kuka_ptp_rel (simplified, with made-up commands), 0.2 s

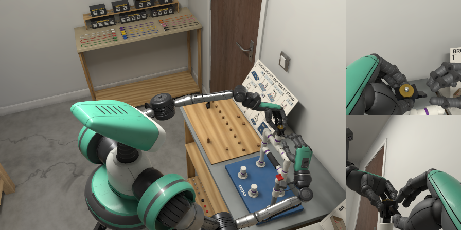R joints 35 14 23 77 112 -68 -49, 596 -277 346, 42 90 -10, 42 -9 90, 18, tips 15 30 124, 23 63 125, 7 63 125, -10 41 66, -22 39 60. L joints 97 -4 -75 45 91 -45 37, 623 -221 359, -14 -64 -76, -94 34 -11, 15, tips 14 -32 124, 20 -62 125, 3 -62 125, -12 -55 121, -28 -57 109. Torso joints 285. Base. Camera -278 -688 1298, 45 60 -66, 76 -65 -7

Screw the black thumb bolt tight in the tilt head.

R: PTP_REL {A1 -0.23, A2 0.00, A3 -0.15, A4 0.33, A5 -0.26, A6 0.57, A7 0.94}
R: GRIP(17.8)
L: PTP_REL {A1 -0.03, A2 -0.17, A3 0.07, A4 -0.35, A5 0.10, A6 -0.03, A7 -0.26}
L: GRIP(0.5)
